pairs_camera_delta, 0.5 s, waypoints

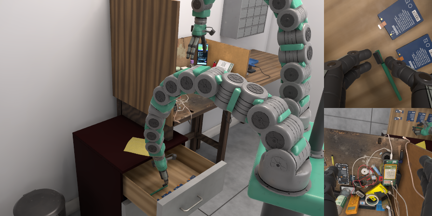R 180 -277 1601, -4 90 44, -58 34 -74, 126, tips 0 -75 146, 12 74 147, -12 74 147. L 17 355 1594, 21 82 53, 22 49 -84, 21, tips 0 20 146, 12 -18 147, -12 -18 147. Camera 1537, 4 -90 -44

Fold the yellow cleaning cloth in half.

R: position x=+0 y=+0 z=+0 | L: position x=+51 y=-52 z=-68 rotation rx=-12.4 ry=-12.5 rz=-7.7 grip=+25 thumb thumb_x=+0 thumb_y=+13 thumb_z=+0 index index_x=+0 index_y=-12 index_z=+0 middle middle_x=+0 middle_y=-12 middle_z=+0
